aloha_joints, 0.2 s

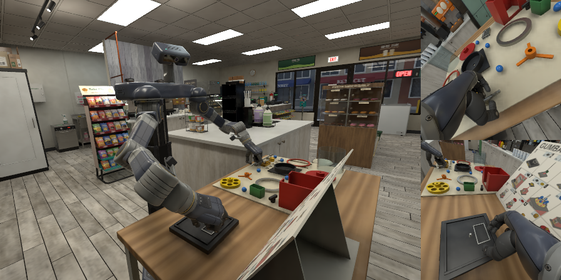R joints 55 68 -47 31 86 -99 -61, 509 -441 964, -27 32 -91, 76 65 0, 35, tips 15 22 124, 23 72 125, 6 72 125, -10 40 66, -21 39 60. L joints 67 56 -100 113 33 -65 39, 456 176 916, 0 0 -100, -98 22 0, 13, tips 17 -27 106, 17 -66 108, 6 -44 74, -10 -40 66, -21 -39 60. Torso joints 632. Base. Camera 769 -852 1314, -49 84 -22, 87 49 -4
[1.172, 0.976, -1.753, 1.977, 0.568, -1.131, 0.684, 0.13, 0.017, -0.027, 0.106, 0.017, -0.066, 0.108, 0.006, -0.044, 0.074, -0.010, -0.040, 0.066, -0.021, -0.039, 0.060, 0.957, 1.192, -0.826, 0.546, 1.505, -1.726, -1.063, 0.37, 0.015, 0.022, 0.124, 0.023, 0.072, 0.125, 0.006, 0.072, 0.125, -0.010, 0.040, 0.066, -0.021, 0.039, 0.060, 0.632, 0.000, 0.000, 0.000]

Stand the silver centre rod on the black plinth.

[1.172, 0.976, -1.752, 1.977, 0.569, -1.132, 0.684, 0.05, 0.018, -0.032, 0.106, 0.018, -0.062, 0.108, 0.006, -0.044, 0.075, -0.010, -0.040, 0.066, -0.021, -0.039, 0.059, 0.957, 1.192, -0.826, 0.546, 1.505, -1.726, -1.063, 0.37, 0.015, 0.021, 0.124, 0.023, 0.072, 0.125, 0.006, 0.072, 0.125, -0.010, 0.040, 0.067, -0.021, 0.039, 0.060, 0.632, 0.000, 0.000, 0.000]
